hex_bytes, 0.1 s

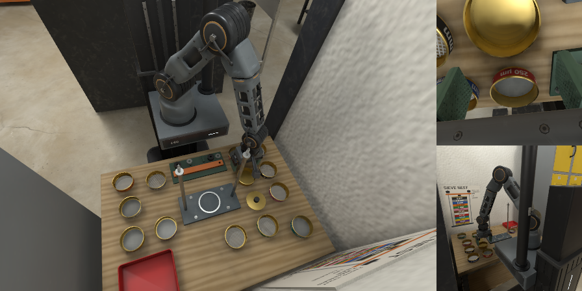R 168 734 426, 0 100 0, -94 0 -34, 94. Base. Camera 807, 6 82 57, 100 -8 0

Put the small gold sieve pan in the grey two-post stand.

8787FD80F800800800000800800800
